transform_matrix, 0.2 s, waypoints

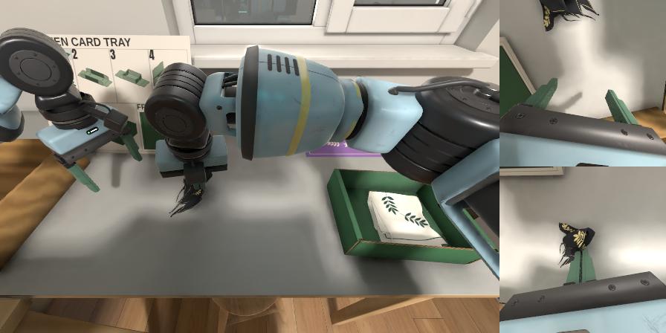R 500 108 838, 19 12 -98, 24 -97 -7, 2. L 517 284 862, -1 -1 -100, -87 49 0, 90. Base. Head 0 46. Camera 240 0 1155, 70 0 -72, 0 -100 0
right matrix: 0.954 0.235 0.187 0.500 0.216 -0.969 0.119 0.108 0.209 -0.074 -0.975 0.838; gripper: 0.002
left matrix: -0.494 -0.869 -0.005 0.517 -0.869 0.494 -0.005 0.284 0.007 0.002 -1.000 0.862; gripper: 0.090
base: 0.000 0.000 0.000
head: -0.001 0.799

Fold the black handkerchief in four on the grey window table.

right matrix: 0.954 0.236 0.187 0.490 0.216 -0.969 0.120 0.104 0.209 -0.074 -0.975 0.834; gripper: 0.000
left matrix: -0.494 -0.869 -0.005 0.517 -0.869 0.494 -0.005 0.284 0.007 0.002 -1.000 0.863
head: -0.001 0.789
